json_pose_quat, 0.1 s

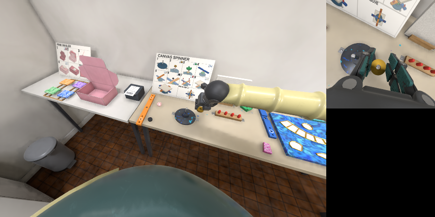R 631 112 118, 49 23 -84, 42 -91 0, 38. Base. Camera 118 44 577, 58 38 -72, 55 -84 0
{"arm": {"position": [0.631, 0.112, 0.118], "rotation": [0.061, -0.937, -0.209, -0.275], "gripper": 0.038}, "base": [0.000, 0.000, 0.000]}

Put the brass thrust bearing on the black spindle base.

{"arm": {"position": [0.617, 0.157, 0.123], "rotation": [0.067, -0.932, -0.229, -0.273], "gripper": 0.029}}
